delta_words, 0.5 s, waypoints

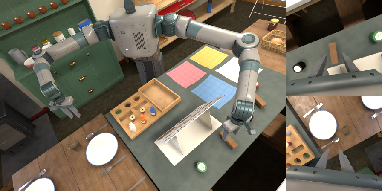R -607 766 563, 0 100 -1, -100 0 2, 41. L 322 896 400, 0 100 0, -91 0 -42, 64. Base. Camera 985, -15 75 65, 98 19 0

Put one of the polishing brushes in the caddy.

R right 0 L right 2 down 34 away 2 close 3 B500500500
